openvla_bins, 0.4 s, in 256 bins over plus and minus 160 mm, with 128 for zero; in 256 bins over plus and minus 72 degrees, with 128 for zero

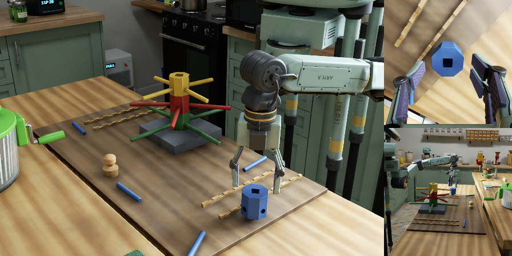R 137 113 960, 1 90 43, 98 7 -18, 74. Base. Camera 621, -1 -90 -43

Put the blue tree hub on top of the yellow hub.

128 136 132 128 128 128 157 128 128 128
